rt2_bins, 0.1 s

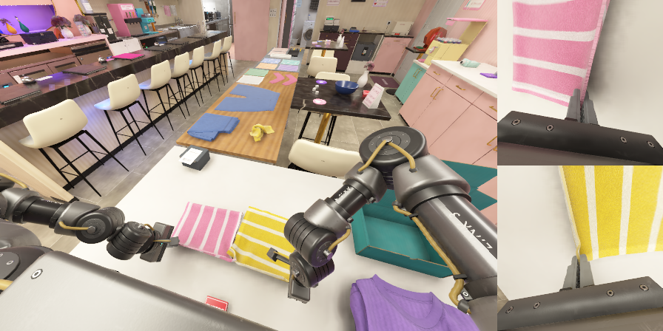R 270 -84 46, 0 1 -100, 100 -2 0, 3. L 285 351 25, 35 -11 -93, -94 0 -35, 3. Base. Head 15 45. Camera 129 22 674, 68 18 -71, 26 -97 0

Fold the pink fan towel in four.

0 126 128 125 128 128 128 255 126 129 128 127 117 128 255 128 128 128 128 128
